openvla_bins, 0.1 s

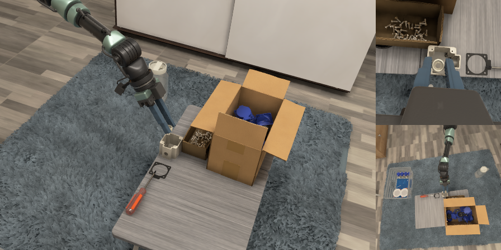R -55 3 1170, 43 79 44, -38 60 -71, 19. Camera 1122, 9 -74 -66

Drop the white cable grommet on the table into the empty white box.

128 128 128 128 128 128 51
